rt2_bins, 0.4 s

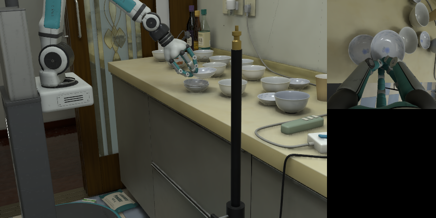R 542 -227 352, 55 -26 -80, -57 -81 -13, 1, tips 0 -3 145, 10 -1 147, 3 6 146, -9 12 145, -13 -3 144. Base. Camera -220 -1626 695, 39 87 -30, 91 -42 -5

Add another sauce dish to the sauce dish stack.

0 122 161 116 141 151 139 217 128 128 128 128 128 128 128 128 128 128 128 128 128 128 128 128 128 128
